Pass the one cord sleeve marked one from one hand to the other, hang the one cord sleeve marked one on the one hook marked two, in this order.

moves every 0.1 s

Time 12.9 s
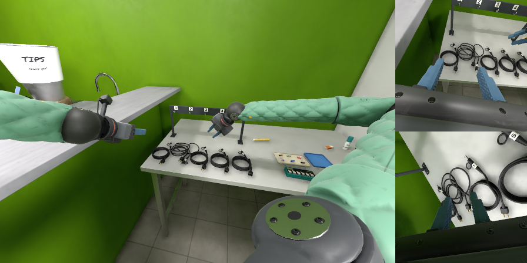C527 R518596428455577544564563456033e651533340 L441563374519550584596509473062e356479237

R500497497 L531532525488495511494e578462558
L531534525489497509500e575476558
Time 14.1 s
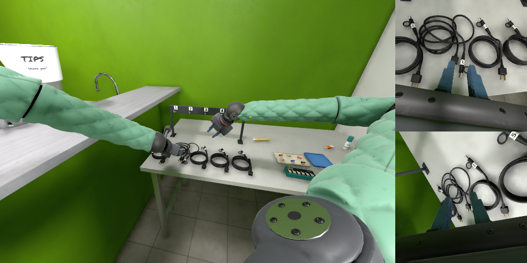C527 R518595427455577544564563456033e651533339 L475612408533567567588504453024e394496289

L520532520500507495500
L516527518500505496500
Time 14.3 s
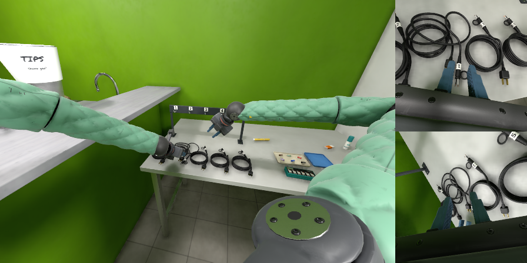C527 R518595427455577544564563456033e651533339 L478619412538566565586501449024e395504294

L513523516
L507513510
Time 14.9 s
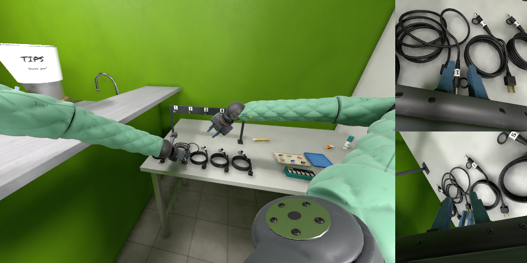C527 R518595427455577544564563456033e651533339 L481624416539566564585500448024e398512299

L500499499
hold
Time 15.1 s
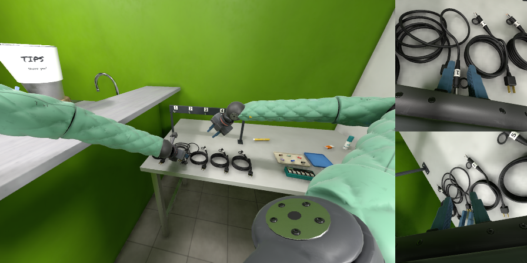C527 R518595427455577544564563456033e651533339 L481624416539566564585500448024e398512299

L500498498
hold
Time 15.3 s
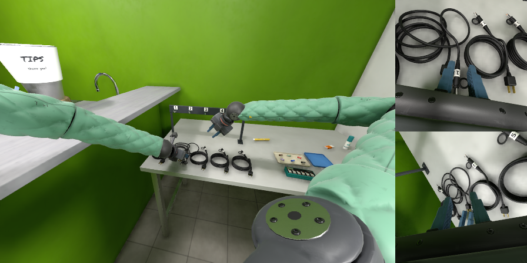C527 R518595427455577544564563456033e651533339 L481624416539566564585500448024e398512299

hold
hold
L501502493501497503512
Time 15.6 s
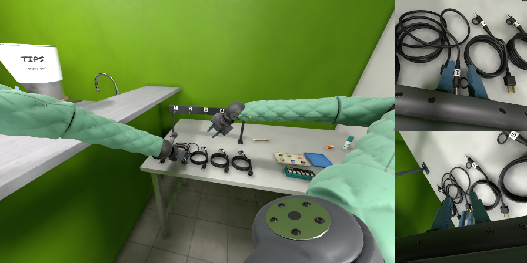C527 R518595427455577544564563456033e651533339 L481624416539566564585500448024e398512299

L502505488501495505519e503508505
L502508487500495505500e502510505
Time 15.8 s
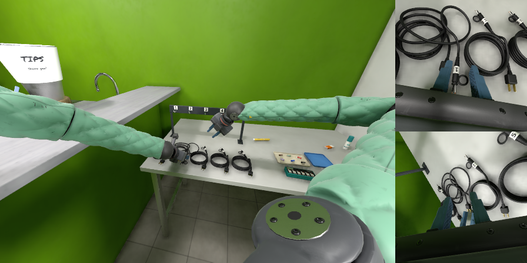C527 R518595427455577544564563456033e651533339 L481626414535566566587503451042e397513299

L502508490500496504500e503512506
L501508494500497503500e502515507
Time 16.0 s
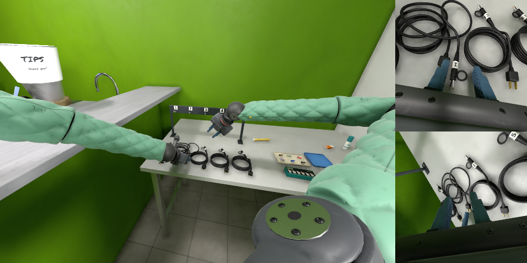C527 R518595427455577544564563456033e651533339 L482628412531567567588506454043e395515299

L501508497
L500509498
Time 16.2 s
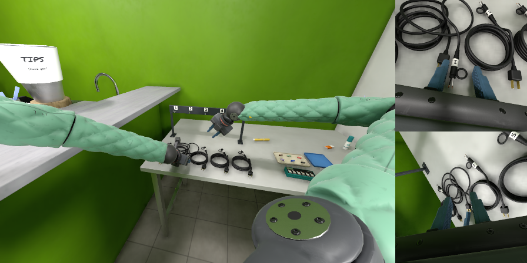C527 R518595427455577544564563456033e651533339 L482630412529568567589507455043e394518299

L500508499
L500504499
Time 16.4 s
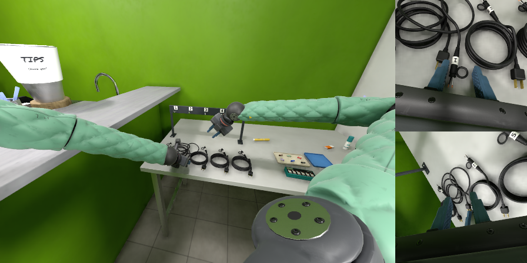C527 R518595427455577544564563456033e651533339 L482632412529568567589507455043e394520300

hold
hold
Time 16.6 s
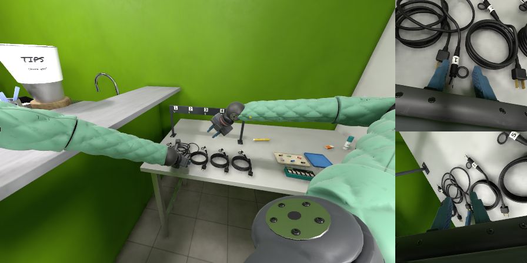C527 R518595427455577544564563456033e651533339 L482632412529568568589507455043e394521300

hold
hold
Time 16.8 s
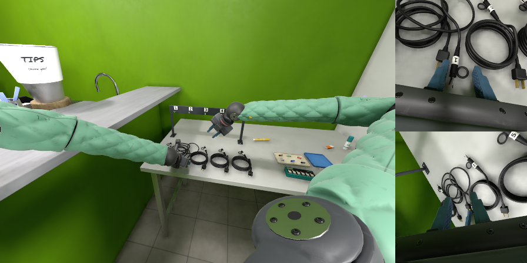C527 R518595427455577544564563456033e651533339 L482632412529568568589507455043e394521300

hold
hold
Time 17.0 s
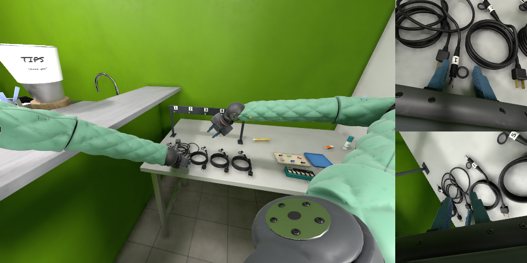C527 R518595427455577544564563456033e651533339 L482632412529568568589507455043e394521300

hold
hold
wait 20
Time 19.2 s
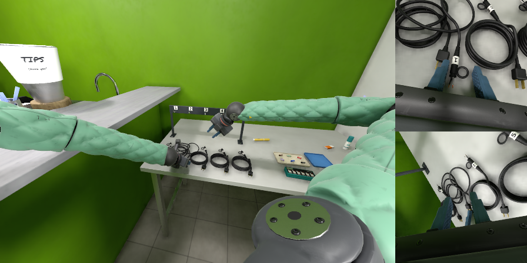C527 R518595427455577544564563456033e651533339 L482632412529568568589507455043e394521300

hold
hold
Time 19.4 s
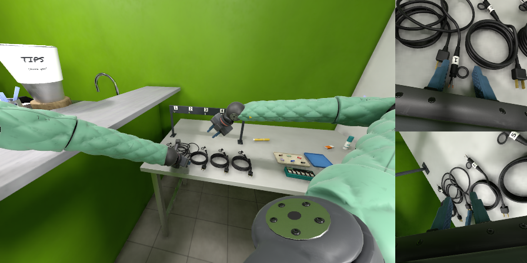C527 R518595427455577544564563456033e651533339 L482632412529568568589507455043e394521300

hold
hold
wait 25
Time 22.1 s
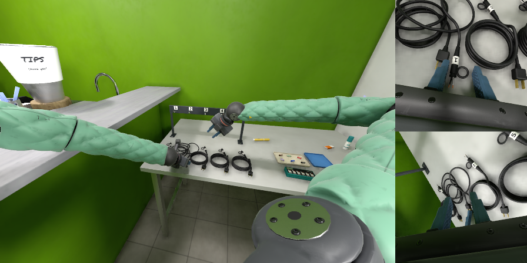C527 R518595427455577544564563456033e651533339 L482632412529568568589507455043e394521300

hold
hold
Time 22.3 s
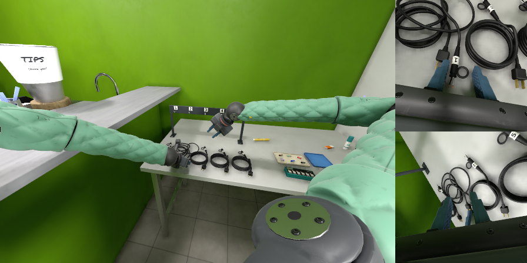C527 R518595427455577544564563456033e651533339 L482632412529568568589507455043e394521300

hold
hold
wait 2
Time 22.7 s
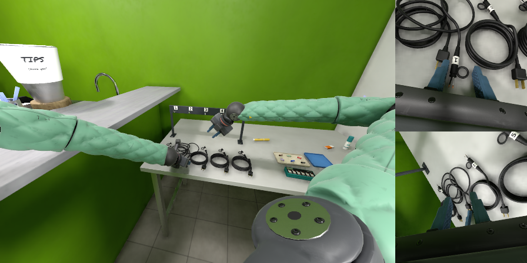C527 R518595427455577544564563456033e651533339 L482632412529568568589507455043e394521300

L503499497e503508504
L505499496e499512503
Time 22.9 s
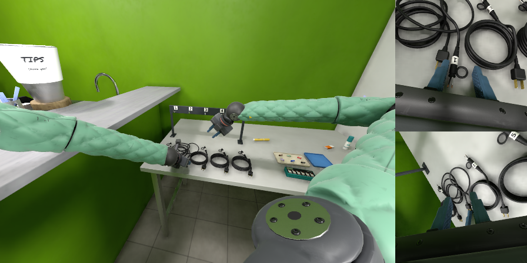C527 R518595427455577544564563456033e651533339 L482632411529568568589507455043e393522300

L504502497499501498500e500513504
L501503499498500496500e500513504
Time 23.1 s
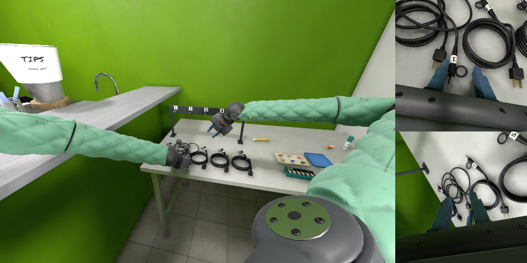C527 R518595427455577544564563456033e651533339 L483633411530568567589505454043e392524300

L500502499499500497500
R500498498
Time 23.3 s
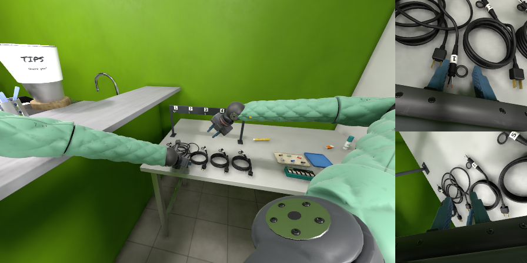C527 R518595427455577544564563456033e651533339 L483633411531568566589503455043e390526300

hold
L500499498500500500460
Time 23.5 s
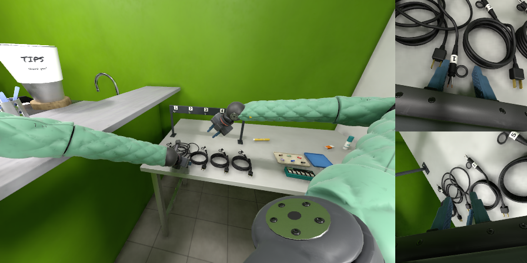C527 R518595427455577544564563456033e651533339 L483633411532568566589503454043e390527300

L500499498500500500460
L500499498500500500465
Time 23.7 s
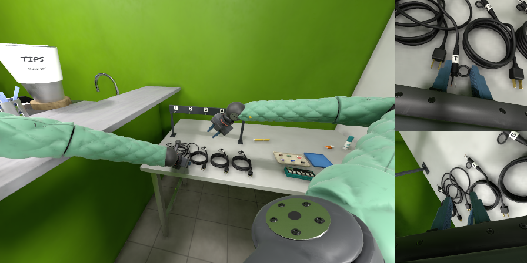C527 R518595427455577544564563456033e651533339 L483633411532568566589503454034e390526300

hold
R499498499500500501500 L499496498
R494495500498499504500 L498484495
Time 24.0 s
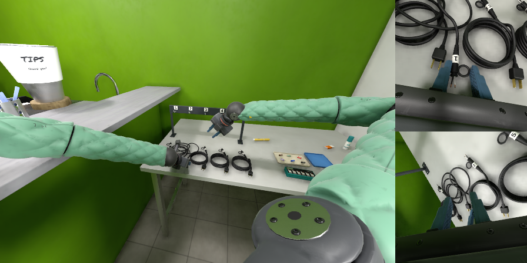C527 R518595427455577544564563456033e651533339 L483633411532568566589503454034e390526300

R488493500495497508500 L496469492501501502500
R484491501493495511500 L495461495504504506500
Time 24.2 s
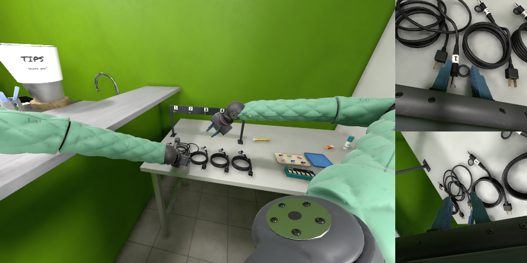C527 R516594427450576541562565455033e651534340 L482628410531568567589504454034e390520298

R483491501493495511500 L495462501506506509500
R484491501493495511500 L496468508508508512500
